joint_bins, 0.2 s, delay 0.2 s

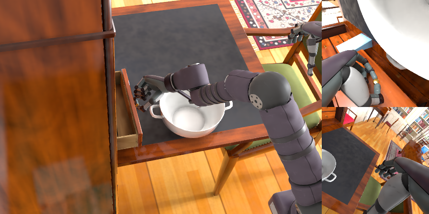R joints -51 17 -8 88 139 -63 -128, 480 94 402, 0 0 -100, 100 0 0, 114, tips 15 -24 137, 21 109 141, 4 109 141, -13 110 136, -28 111 118. L joints 4 34 -24 108 -108 39 47, 576 583 132, -32 82 -48, -92 -14 37, 2, tips 16 -29 122, 17 -54 123, 7 -38 66, -10 -37 58, -23 -36 52. Torso joints 475. Camera -245 785 1336, 54 -20 -82, -24 -97 7

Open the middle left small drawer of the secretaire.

128 128 128 128 128 128 128 255 128 128 128 128 128 128 128 128 128 128 128 128 128 128 128 128 128 128 128 128 128 128 0 128 132 129 127 123 131 128 128 128 128 128 128 128 128 128 128
